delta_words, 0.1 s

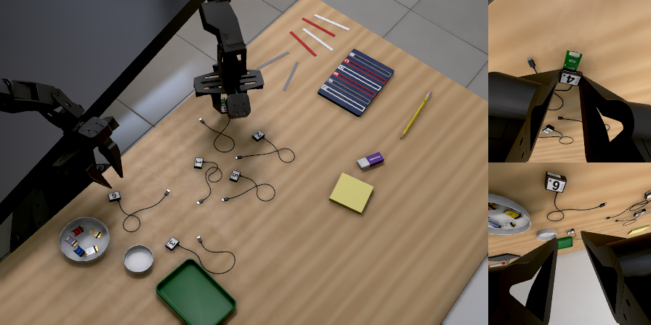R -178 1192 718, 59 70 -41, 60 -2 80, 31. L 50 1244 949, -1 100 -1, 98 1 21, 24. Camera 1279, 6 84 54, 100 -7 0

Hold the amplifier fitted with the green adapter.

R right 25 up 4 away 38 tipaway 1 ccw 1 tipright 1 L left 2 up 1 near 2 tipaway 3 ccw 7 close 10
